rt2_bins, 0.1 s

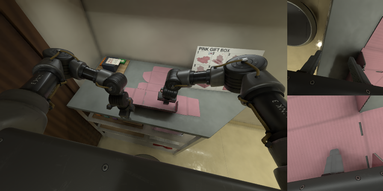R 548 -52 17, 31 0 -95, 0 -100 0, 0. L 402 155 35, 15 -13 -98, 99 2 15, 66. Base. Head 11 54. Camera 116 14 652, 57 12 -81, 20 -98 0

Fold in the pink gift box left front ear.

0 128 128 128 128 128 128 255 129 128 127 128 128 128 102 128 128 128 128 128
